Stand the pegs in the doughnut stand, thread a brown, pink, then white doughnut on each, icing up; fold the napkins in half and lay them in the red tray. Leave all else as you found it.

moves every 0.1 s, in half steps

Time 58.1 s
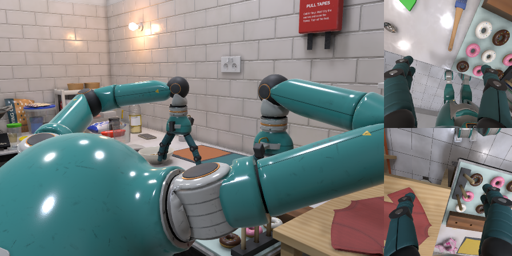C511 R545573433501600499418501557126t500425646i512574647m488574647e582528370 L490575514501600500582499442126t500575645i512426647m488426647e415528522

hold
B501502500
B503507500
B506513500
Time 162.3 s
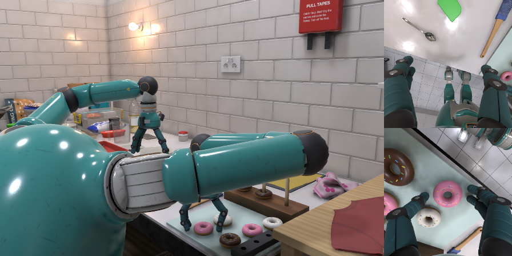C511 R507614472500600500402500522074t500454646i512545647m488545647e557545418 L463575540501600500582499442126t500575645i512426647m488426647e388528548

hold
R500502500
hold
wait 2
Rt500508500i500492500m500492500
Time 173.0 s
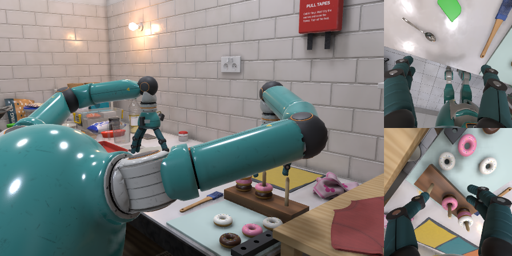C511 R558580490500600501400500507073t500454645i512545647m488544647e556536416 L463575540501600500582499442126t500575645i512426647m488426647e388528548

R500526481499528502500e503500478
R499526483499530502500
R499524483500530500500
R500528481498530499500
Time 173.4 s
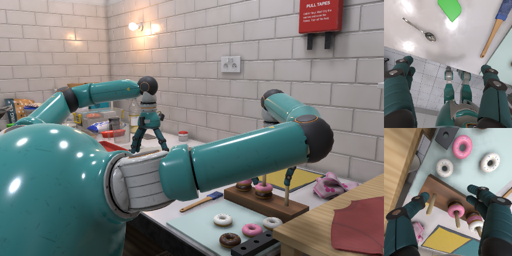C511 R558585486500600500403500525073t500454645i512545647m488544647e557536411 L463575540501600500582499442126t500575645i512426647m488426647e388528548

R499526483499530502500
R499526483499530502500
R499526483500528500500
R499526483500528500500
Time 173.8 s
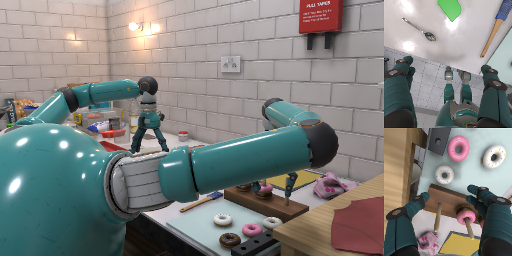C511 R558591482500600500413500548073t500454645i512545647m488544647e557538407 L463575540501600500582499442126t500575645i512426647m488426647e388528548

R499526483500530500500
R499526483500530500500
R499530485499526502500
R500536487499524502500
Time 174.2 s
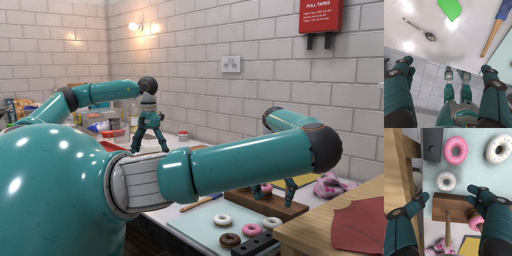C511 R558597478500600500425500566073t500454645i512545647m488544647e558539403 L463575540501600500582499442126t500575645i512426647m488426647e388528548

R501542492500514500500
R499548496e501506498
R500548500
R500542500
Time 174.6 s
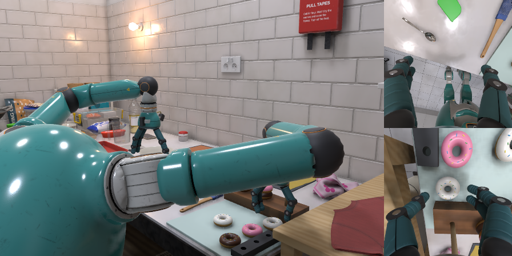C511 R558607477500600500429500571073t500454645i512545647m488544647e558541402 L463575540501600500582499442126t500575645i512426647m488426647e388529548

R500534500
R500528500
R500518500
R500510500
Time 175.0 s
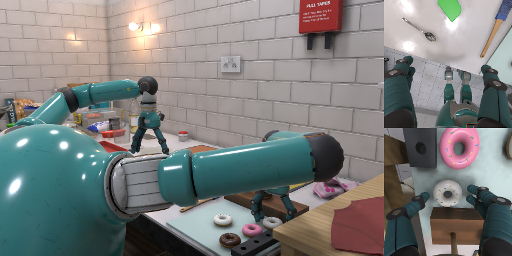C511 R558613477500600500429500570073t500454645i512545647m488544647e558543403 L463575540501600500582499442126t500575645i512426647m488426647e388528548

R500506500
hold
hold
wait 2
Rt500508500i500492500m500492500
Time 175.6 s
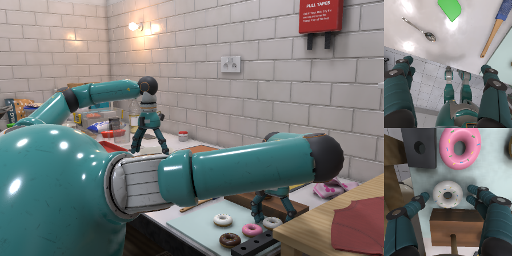C511 R558614477500600500429500570073t500455645i512545647m488544647e558543403 L463575540501600500582499442126t500575645i512426647m488426647e388528548

Rt500512500i500488500m500488500
Rt500512500i500488500m500488500
Rt500503500i500498500m500498500
Rt500501500i500497500m500497500
Rt500503499
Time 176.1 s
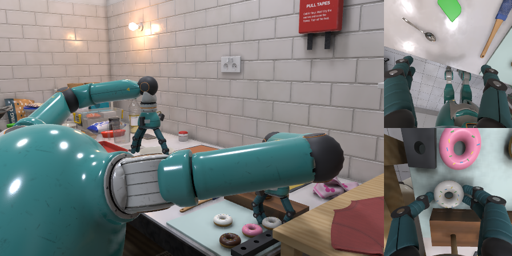C511 R558614477500600500429500570053t500464646i512534647m488534647e558543403 L463575540501600500582499442126t500575645i512426647m488426647e388528548

Rt500504499
Rt500504499
Ri500497500m500497500
Ri500497499m500497499
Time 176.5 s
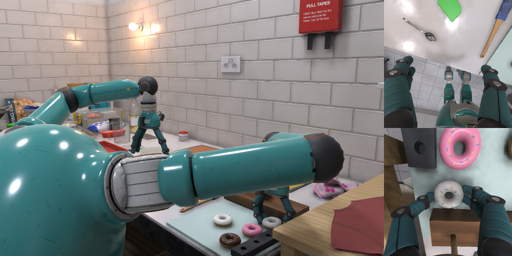C511 R558614477500600500429500570051t500466645i512534647m488534647e558543403 L463575540501600500582499442126t500575645i512426647m488426647e388528548

Rt500503500
hold
hold
R500494500
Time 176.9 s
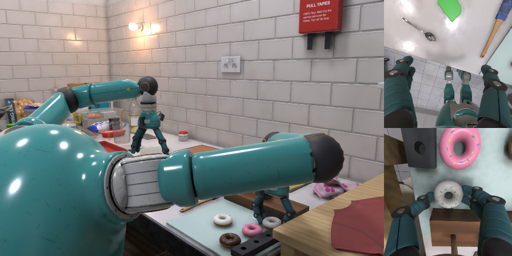C511 R558614477500600500429500570050t500466645i512533646m488533646e558543403 L463575540501600500582499442126t500575645i512426647m488426647e388528548

R500488500
R500480500
R500474500
R500464500
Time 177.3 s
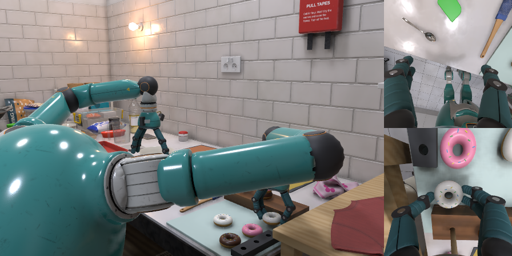C511 R558609477500600500429500570049t500466645i512533646m488533646e558542403 L463575540501600500582499442126t500575645i512426647m488426647e388528548

R500456500
R500452500
R499452502500496500500
R501456504500484500500
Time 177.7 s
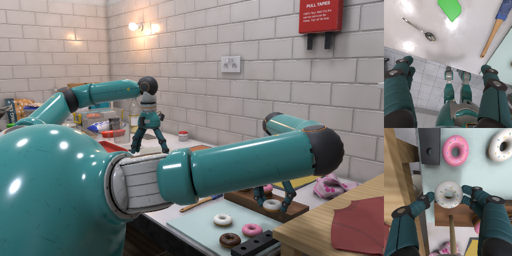C511 R558599477500600500427500569049t500466645i512533646m488533646e558540402 L463575540501600500582499442126t500575645i512426647m488426647e388528548

R500464506500476500500
R501466511500472500500
R501468511500468500500
R501470511500468500500e497486514
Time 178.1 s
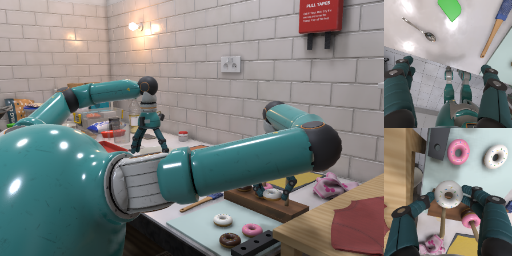C511 R558592479500600500414499551049t500466645i512533646m488533646e558538404 L463575540501600500582499442126t500575645i512426647m488426647e388528548

R501470509500470500500
R499470508501470498500
R499472508501468498500
R501470511500468500500
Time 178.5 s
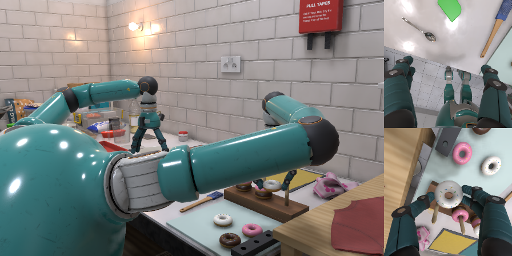C511 R558585481500600500404500530049t500466645i512533646m488533646e557536406 L463575540501600500582499442126t500575645i512426647m488426647e388528548

R501468511500470500500
R501470511500470500500
R500474513498470499500
R502478526501474498500
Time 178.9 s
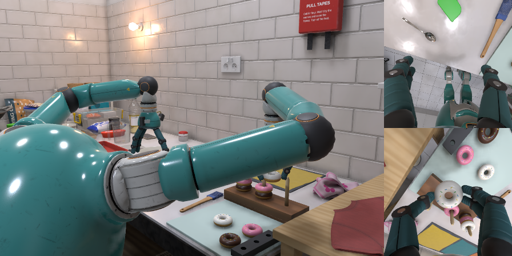C511 R558579484500600500400500508049t500466645i512533646m488533646e557535410 L463575540501600500582500442126t500575645i512426647m488426647e388528548

R501484540501478498500
R502492556
R501500566
R503504566500500500500
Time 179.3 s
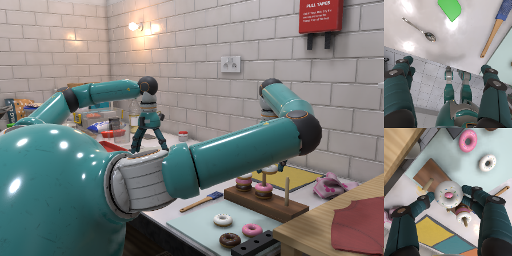C511 R559578496500600500400500500049t500466645i512533646m488533646e555535422 L463575540501600500582500442126t500575645i512426647m488426647e388528548

R502506564e483500564
R502506556e482498553
R501504547e483500543
R502504537e486500535
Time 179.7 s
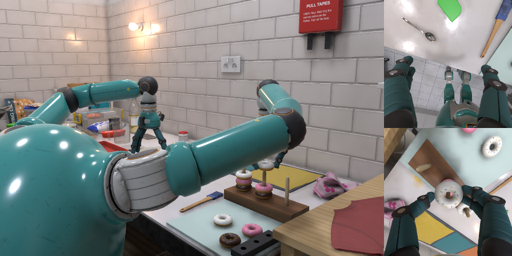C511 R559579508500600500400500500049t500466645i512533646m488533646e551535434 L463575540501600500582500442126t500575645i512426647m488426647e388528548

R501504530
R500502519
R501502511
R501500504
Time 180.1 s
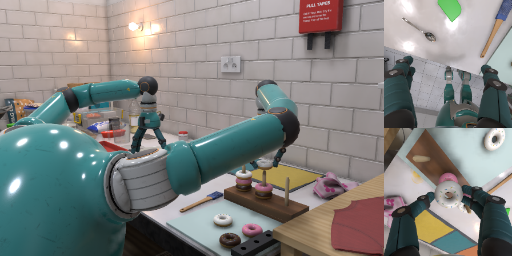C511 R559580511500600500400500500049t500466645i512533646m488533646e549536439 L463575540501600500582499442126t500575645i512426647m488426647e388528548

hold
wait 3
R500502500
R500506500
R502510501
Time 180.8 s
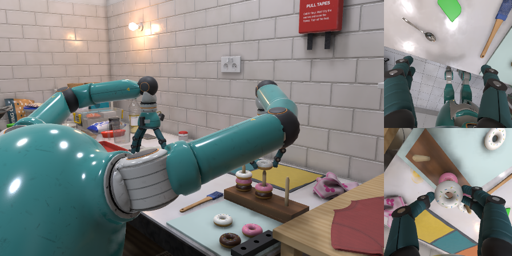C511 R559580511500600500400500500049t500466645i512533646m488533646e549536439 L463575540501600500582499442126t500575645i512426647m488426647e388528548

R502514501
R500516500
R500518500
R500522500
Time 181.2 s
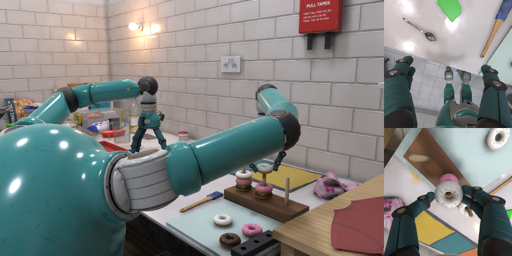C511 R559583511500600500400500500049t500466645i512533646m488533646e550537438 L463575540501600500582499442126t500575645i512426647m488426647e388528548

R500526500
R500528500
R500526500
R500522500
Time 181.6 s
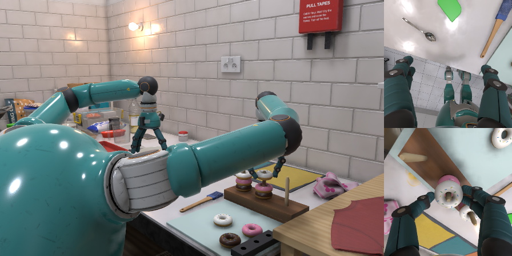C511 R559589512500600500400500500049t500466645i512533646m488533646e551540438 L463575540501600500582499442126t500575645i512426647m488426647e388528548

R500520500
R500518500
R500514500
R500510500
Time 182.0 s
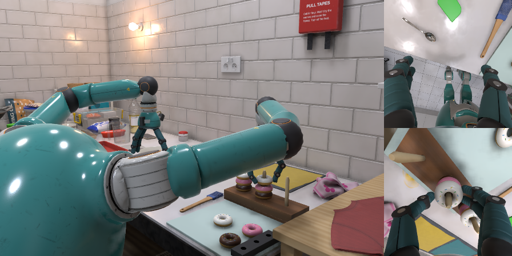C511 R559593511500600500400500500049t500466645i512533646m488533646e551542437 L463575540501600500582499442126t500575645i512426647m488426647e388528548

R500508500
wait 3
Rt500502500i500499500m500499500
Rt500499500i500499500m500499500
Rt500498500i500502500m500502500
Rt500497500i500503500m500503500
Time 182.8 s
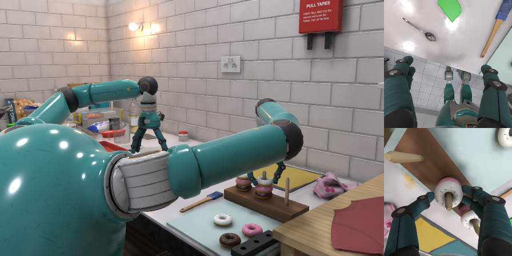C511 R559594511500600500400500500050t500465645i512533646m488533646e551543437 L463575540501600500582499442126t500575645i512426647m488426647e388528548

Rt500496500i500505500m500505500
Rt500492500i500508500m500508500
Rt500492500i500508500m500509500
Rt500494500
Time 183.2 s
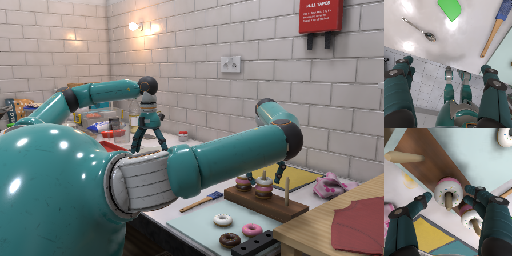C511 R559594511500600500400500500062t500459646i512539646m488539646e551543437 L463575540501600500582499442126t500575645i512426647m488426647e388528548

hold
Ri500502500
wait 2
R500494500
R500486500
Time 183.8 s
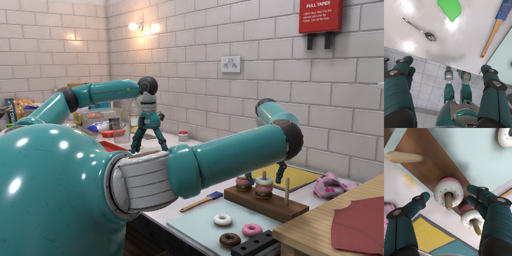C511 R559594511500600500400500500071t500455645i512544646m488544646e551542437 L463575540501600500582499442126t500575645i512426647m488426647e388528548

R500476500
R500470500
R500460500
R500456500
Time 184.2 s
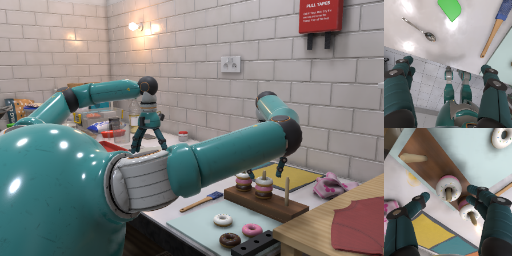C511 R559587511500600500400500500071t500455645i512544646m488544646e550540438 L463575540501600500582499442126t500575645i512426647m488426647e388528548

R500472500
hold
R500500500
hold
R498496499t500501500i500499500m500499500
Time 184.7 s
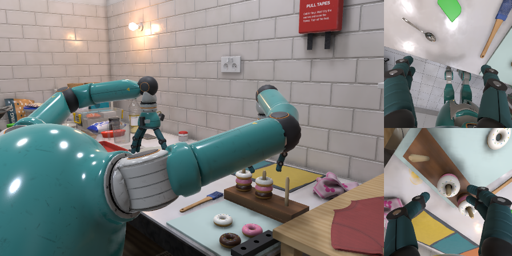C511 R559583511500600500400500500071t500455645i512544646m488544646e550538438 L463575540501600500582499442126t500575645i512426647m488426647e388528548

R498484499e497486497
R496470494
R486474478
R475488460
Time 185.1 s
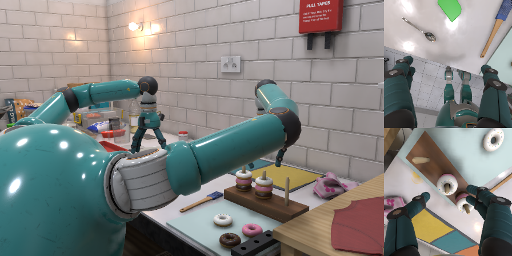C511 R558579510500600500400500500070t500456646i512543646m488543646e550535436 L463575540501600500582499442126t500575645i512426647m488426647e388528548

R466498444
R460502436
R458510431499496502500
R456520430499492502500e515498429
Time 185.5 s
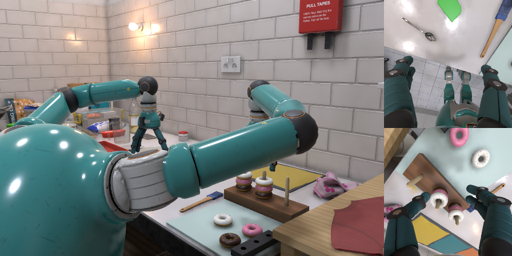C511 R550579496500600501400500499070t500456646i512543646m488543646e555536423 L463575540501600500582499442126t500575645i512426647m488426647e388528548

R456528430499488502500e512498434
R456530430499486502500e509502436
R457532433500486500500e506502439
R458534431498488499500
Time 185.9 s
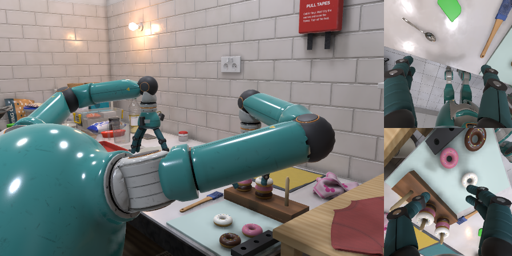C511 R540586481501600501401501490070t500456646i512543646m488543646e557535408 L463575540501600500582499442126t500575645i512426647m488426647e388528548

R458534431497488501500
R456532430499486502500
R456532430499486502500
R457534433499488502500
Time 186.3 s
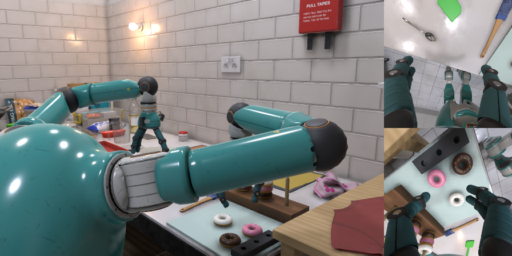C511 R531593466500600501402500480070t500456646i512543646m488543646e557536396 L463575540501600500582499442126t500575645i512426647m488426647e388528548

R463536441499488502500
R470540452500488500500
R480546466
R487548481
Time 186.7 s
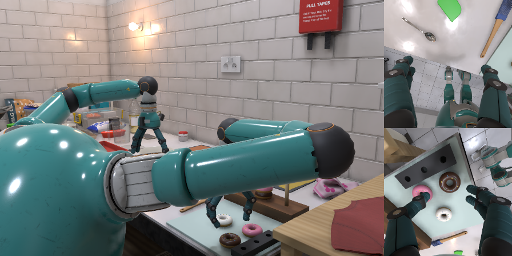C511 R524601456500600501404501473070t500456646i512543646m488543646e555536387 L463575540501600500582499442126t500575645i512426647m488426647e388528548

R496548494
R498544499
R500536500
R500528500
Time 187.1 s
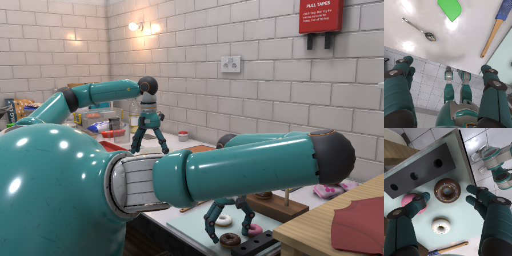C511 R524611455500600501404500473070t500456646i512543646m488543646e556539388 L463575540501600500582499442126t500575645i512426647m488426647e388528548

R500518500
R500510500
R500506500
hold
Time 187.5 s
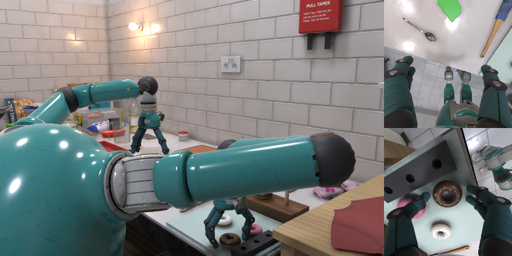C511 R524614455500600501404500473070t500456646i512543646m488543646e556540389 L463575540501600500582499442126t500575645i512426647m488426647e388528548

hold
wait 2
Rt500508500i500491500m500491500
Rt500502500i500498500m500498500
Rt500504500i500497500m500497500
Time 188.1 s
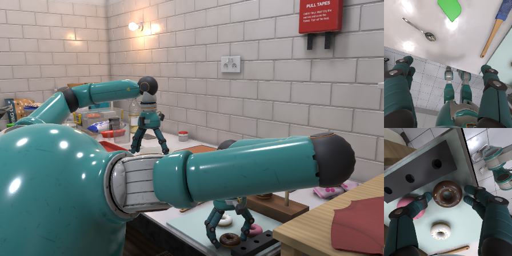C511 R524614455500600501404500473062t500460646i512539646m488539646e556540389 L463575540501600500582499442126t500575645i512426647m488426647e388528548

Rt500505500i500495500m500495500
Rt500505500i500495500m500495500
Rt500505500i500495500m500495500
Rt500501500i500499500m500500501
Rt500503499i500498500m500498500
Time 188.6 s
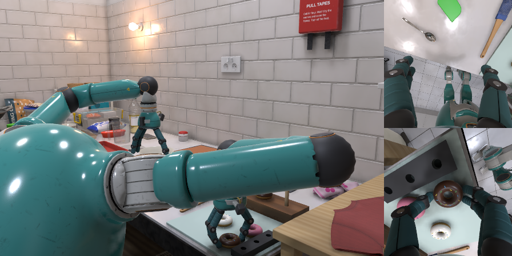C511 R524614455500600501404500473053t500465646i512535646m488535647e556540389 L463575540501600500582499442126t500575645i512426647m488426647e388528548

hold
Rt500504500i500497500
Rt500503500m500498500
Ri500497500m500497500
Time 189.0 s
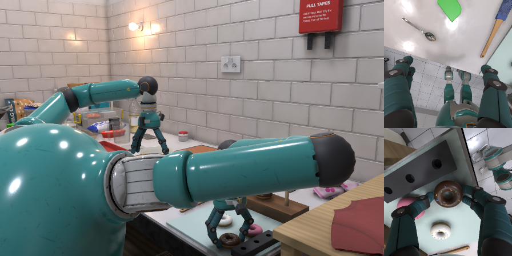C511 R524614455500600501404500473051t500466646i512535647m488534647e556540389 L463575540501600500582499442126t500575645i512426647m488426647e388528548

Ri500496500
Rt500503500
hold
R500496500
R500492500
R500486500
